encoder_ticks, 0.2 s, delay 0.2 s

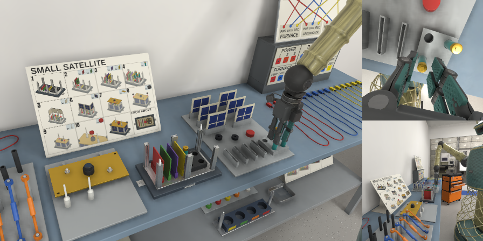R joints 148 44 1 137 -87 -36 87, 476 -352 883, 0 0 -100, -46 -89 0, 30. Torso joints 656. Camera 333 580 1518, 42 -70 -57, -82 -56 9
3726,2548,2056,3607,1055,1636,3043,30,656

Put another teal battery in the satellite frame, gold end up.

3715,2547,2055,3608,1029,1646,3059,30,657
